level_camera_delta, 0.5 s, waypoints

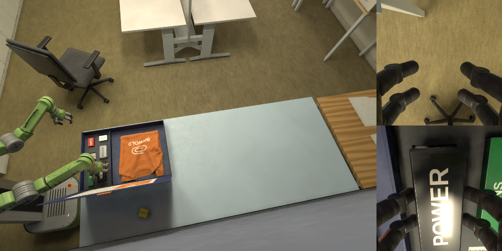R -557 1399 303, 0 100 -1, -98 0 -19, 50, tips 18 -33 146, 18 34 146, -18 34 146, -18 -33 146. L -883 1393 677, 0 100 0, -98 0 -19, 47, tips 18 32 147, 18 -32 147, -18 -32 146, -18 31 146. Base. Camera 1459, 2 91 42, 100 -2 0

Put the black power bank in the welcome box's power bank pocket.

R504515501500501500485t500517496i500476494m500475493r500524493 L500500500500500500499t500499500i500499499m500500500r500500500 B500500500
